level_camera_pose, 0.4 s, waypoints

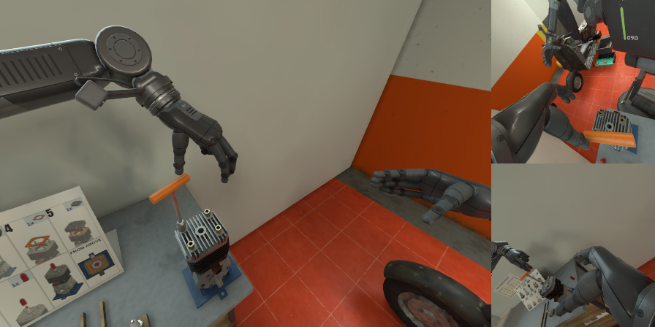R 303 269 252, -97 17 -14, -14 6 99, 96, tips 15 -12 123, 21 106 124, 4 106 125, -13 107 122, -28 104 102. L -84 241 287, 0 100 -4, -99 1 16, 83, tips 15 7 124, 23 -91 126, 6 -91 125, -10 -40 66, -21 -39 60. Base. Camera 639, 0 61 79, 100 0 0
R576567313403517486486506599096t500500500i500500500m500500500r500500500l500500500 L479560322500600496401501516083t500500500i500500500m500500500r500500500l500500500 B500500500

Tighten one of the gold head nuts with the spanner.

R576567313403518485486506599096 L476558321501600497402500480071t500490502i500509500m500509500r500500499 B501500500
